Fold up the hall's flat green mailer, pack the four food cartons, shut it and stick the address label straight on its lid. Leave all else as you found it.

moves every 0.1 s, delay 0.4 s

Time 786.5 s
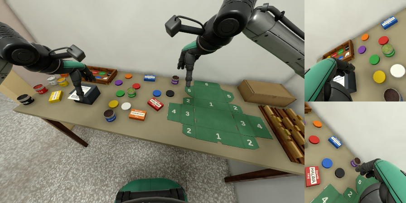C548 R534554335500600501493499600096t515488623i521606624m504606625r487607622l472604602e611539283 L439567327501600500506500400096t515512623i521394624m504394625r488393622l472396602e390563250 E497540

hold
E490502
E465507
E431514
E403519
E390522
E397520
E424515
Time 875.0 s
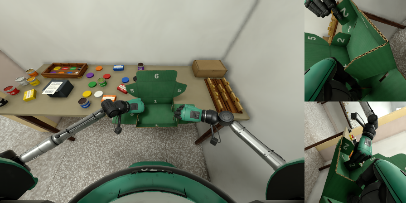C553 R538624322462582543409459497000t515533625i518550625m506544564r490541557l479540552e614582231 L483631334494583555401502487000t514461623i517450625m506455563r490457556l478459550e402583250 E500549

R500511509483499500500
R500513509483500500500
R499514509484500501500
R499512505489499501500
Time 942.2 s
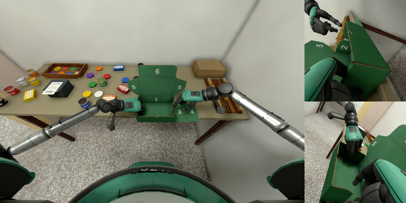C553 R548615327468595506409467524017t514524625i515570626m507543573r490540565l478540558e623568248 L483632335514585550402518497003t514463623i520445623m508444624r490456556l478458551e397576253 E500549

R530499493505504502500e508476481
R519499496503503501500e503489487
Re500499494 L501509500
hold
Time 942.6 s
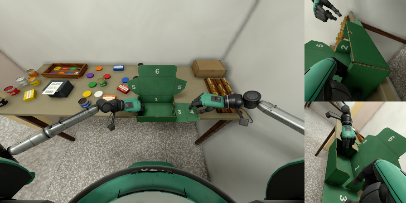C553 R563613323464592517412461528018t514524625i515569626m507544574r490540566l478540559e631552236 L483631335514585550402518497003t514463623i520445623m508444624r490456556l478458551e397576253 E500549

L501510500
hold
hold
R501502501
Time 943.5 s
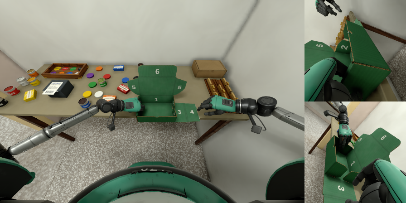C553 R570613321464591521414459530018t514524625i515569626m507544574r490540566l479539560e632551233 L483632335514585550402518497003t514463623i520445623m508444624r490456556l478458551e397576253 E500549

Rt500480502i503522502m498507530
Rt501470500i506530500m497539547
Rt501472497i506523498m500561539
Ri506515497m502545520
Rt500492498m503527502
Rm501510499
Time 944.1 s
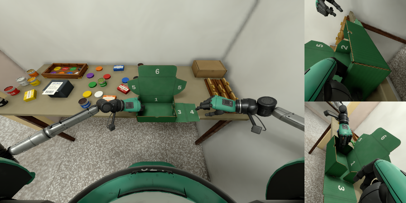C553 R570613321464591521414459530052t515505627i518591628m505553607r490540566l479539560e632551233 L483632335514586550402518497003t514463623i520445623m508444624r490456556l478458551e397576253 E500549

Rm500507499
hold
R501504499501501503500t500504501i500492501m500494500
R504510494503502509500t500510501i500486501m500488500
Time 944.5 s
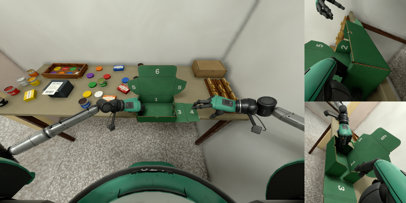C553 R570613321464591521414459530096t515488623i524606624m506603626r490540566l479539560e632551233 L483632335514585550402518497003t514463623i520445623m508444624r490456556l478458551e397576253 E500549

R507515489505503514500t500515501i500486501m500488500
R508516487506504516500t500513500i500488500m500488500e479542470 L501509500
R507516488505504516500t500512500i500488500m500488500e475541473
R506517488505504515500t500512500i500490500m500488500e473537479
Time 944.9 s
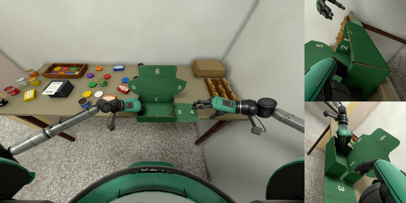C553 R571616319457587525418451530086t515495624i524595625m506597625r490540566l479539560e630555229 L483632335514585550402518497003t514463623i520445623m508444624r490456556l478458551e397576253 E500549

R506518489505504515500t500506500i500495500m500495500e471535484
R506521490505504515500t500504500i500497500m500495500e468537490
R505527495505504515500t500502500m500498500e465538500
R502534502504503513500t500511499i499493499m500494499r500500498l500500498e467534514
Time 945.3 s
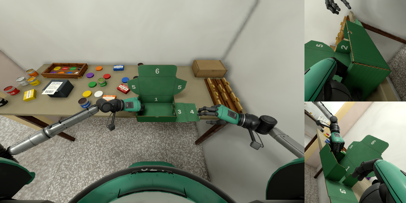C553 R574622314440572535434431530056t515511624i524581626m506582625r490540566l479539560e620572217 L483632335514586550402517497003t514463623i520445623m508444624r490456556l478458551e397576253 E500549

R498532509503502510500t499500500i500499500m500499500r499500500l500500501
R494520516502501505500t500499500i500501500l500500501
R494508517r500500501l500500501
R497502510i500502500
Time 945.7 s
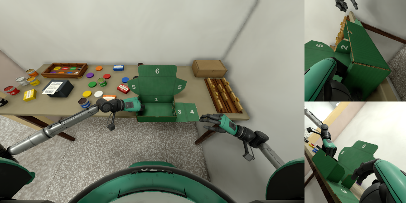C553 R575631312429557542451418528049t515515624i524578625m506579625r490540566l479539559e606587217 L483632335514586550402517497003t514463623i520445623m508444624r490456556l478458551e397576253 E500549

R500501503499500500500
hold
hold
R497500510
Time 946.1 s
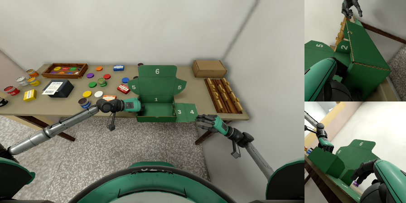C553 R572637317427552544455415526050t515514624i524579625m506579625r490540566l479539560e602592224 L483632335514586550402518497003t514463623i520445623m508444624r490456556l478458551e397576253 E500549

R493499517
R491491518499499499500
R491482514498498497500
R491471511498497495500e515489495
R489463509497497495500e520485493
